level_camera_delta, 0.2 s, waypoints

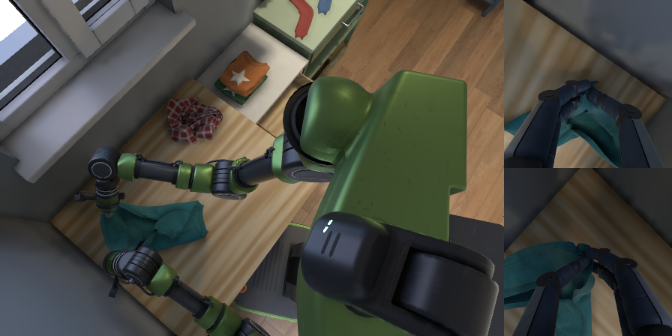R -443 1026 171, -37 93 -6, -20 -2 98, 0, tips 0 -5 145, 12 4 147, -12 4 147. L -363 1025 -23, -21 97 -11, -96 -18 21, 0, tips 0 6 145, 12 -4 146, -12 -5 147. Base. Camera 1918, 3 96 28, 100 -3 0

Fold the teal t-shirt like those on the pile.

R505497499500500501500t500526484i500479489m500478488 L505497499500500501500t500475485i500520489m500521489 B497500500
